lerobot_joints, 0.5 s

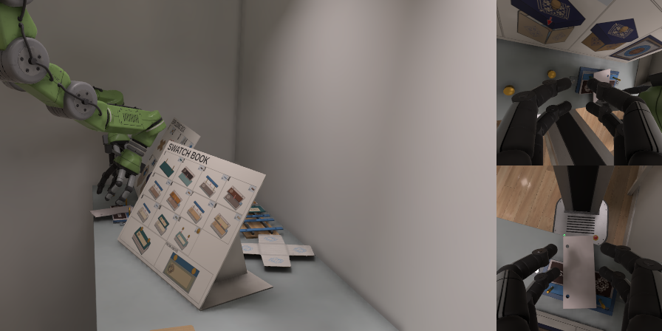R joints -30 9 36 36 67 -140 -11, 354 19 68, -52 -5 -85, -10 100 0, 56, tips 18 -36 147, 18 36 147, -18 36 146, -18 -36 147. L joints 12 -34 84 29 62 -105 108, 429 145 103, 0 -50 -87, 0 -87 50, 19, tips 18 17 147, 18 -18 146, -18 -18 146, -18 18 146. Torso joints 845. Base. Camera 20 -1366 496, 49 84 -22, 87 -50 6
{"right_j1.pos": -29.6, "right_j2.pos": 9.0, "right_j3.pos": 35.6, "right_j4.pos": 35.5, "right_j5.pos": 67.3, "right_j6.pos": -140.3, "right_j7.pos": -10.9, "right_grip.pos": 44, "right_thumb_x.pos": 18.4, "right_thumb_y.pos": -36.1, "right_thumb_z.pos": 146.9, "right_index_x.pos": 18.4, "right_index_y.pos": 35.9, "right_index_z.pos": 146.7, "right_middle_x.pos": -18.4, "right_middle_y.pos": 36.0, "right_middle_z.pos": 146.4, "right_ring_x.pos": -18.4, "right_ring_y.pos": -35.9, "right_ring_z.pos": 146.7, "left_j1.pos": 11.8, "left_j2.pos": -33.6, "left_j3.pos": 84.2, "left_j4.pos": 29.1, "left_j5.pos": 62.3, "left_j6.pos": -104.6, "left_j7.pos": 107.7, "left_grip.pos": 15, "left_thumb_x.pos": 18.4, "left_thumb_y.pos": 17.3, "left_thumb_z.pos": 147.0, "left_index_x.pos": 18.4, "left_index_y.pos": -18.1, "left_index_z.pos": 146.4, "left_middle_x.pos": -18.4, "left_middle_y.pos": -18.3, "left_middle_z.pos": 146.4, "left_ring_x.pos": -18.4, "left_ring_y.pos": 17.8, "left_ring_z.pos": 146.3, "t1.pos": 844.7, "forward.pos": 0.0, "left.pos": 0.0, "turn_left.pos": 0.0}

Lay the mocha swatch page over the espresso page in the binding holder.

{"right_j1.pos": -29.5, "right_j2.pos": 11.4, "right_j3.pos": 30.8, "right_j4.pos": 35.9, "right_j5.pos": 64.2, "right_j6.pos": -136.3, "right_j7.pos": -14.3, "right_grip.pos": 45, "right_thumb_x.pos": 18.4, "right_thumb_y.pos": -36.3, "right_thumb_z.pos": 146.9, "right_index_x.pos": 18.4, "right_index_y.pos": 36.2, "right_index_z.pos": 146.7, "right_middle_x.pos": -18.4, "right_middle_y.pos": 36.3, "right_middle_z.pos": 146.4, "right_ring_x.pos": -18.4, "right_ring_y.pos": -36.3, "right_ring_z.pos": 146.7, "left_j1.pos": 11.7, "left_j2.pos": -33.7, "left_j3.pos": 84.1, "left_j4.pos": 29.1, "left_j5.pos": 62.2, "left_j6.pos": -104.5, "left_j7.pos": 107.5, "left_grip.pos": 15, "left_thumb_x.pos": 18.4, "left_thumb_y.pos": 17.3, "left_thumb_z.pos": 147.0, "left_index_x.pos": 18.4, "left_index_y.pos": -18.2, "left_index_z.pos": 146.3, "left_middle_x.pos": -18.4, "left_middle_y.pos": -18.4, "left_middle_z.pos": 146.3, "left_ring_x.pos": -18.4, "left_ring_y.pos": 17.0, "left_ring_z.pos": 146.2, "t1.pos": 844.6, "forward.pos": -0.1, "left.pos": 0.0, "turn_left.pos": 0.0}
